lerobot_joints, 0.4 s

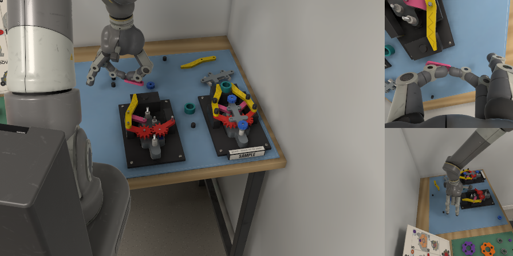R joints -14 32 -15 109 -1 47 -108, 577 20 881, 0 0 -100, 2 100 0, 0, tips 0 -14 157, 30 95 176, 0 9 159, -30 97 175. Torso joints 735. Base. Camera -352 -259 1658, 70 6 -71, 14 -99 5
{"j1.pos": -14.2, "j2.pos": 31.6, "j3.pos": -14.6, "j4.pos": 108.9, "j5.pos": -0.8, "j6.pos": 47.3, "j7.pos": -108.3, "grip.pos": 0, "thumb_x.pos": 0.0, "thumb_y.pos": -14.3, "thumb_z.pos": 156.9, "index_x.pos": 30.3, "index_y.pos": 95.1, "index_z.pos": 176.4, "middle_x.pos": 0.0, "middle_y.pos": 9.3, "middle_z.pos": 159.3, "ring_x.pos": -30.3, "ring_y.pos": 96.6, "ring_z.pos": 175.3, "t1.pos": 734.6, "forward.pos": 0.0, "left.pos": 0.0, "turn_left.pos": 0.0}

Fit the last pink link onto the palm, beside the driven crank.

{"j1.pos": -19.1, "j2.pos": 29.2, "j3.pos": -26.3, "j4.pos": 112.8, "j5.pos": 5.2, "j6.pos": 49.9, "j7.pos": -80.2, "grip.pos": 0, "thumb_x.pos": 0.0, "thumb_y.pos": -7.6, "thumb_z.pos": 153.8, "index_x.pos": 30.3, "index_y.pos": 94.7, "index_z.pos": 176.5, "middle_x.pos": 0.0, "middle_y.pos": -2.4, "middle_z.pos": 153.0, "ring_x.pos": -30.3, "ring_y.pos": 94.5, "ring_z.pos": 176.3, "t1.pos": 733.1, "forward.pos": 0.1, "left.pos": 0.0, "turn_left.pos": 0.0}
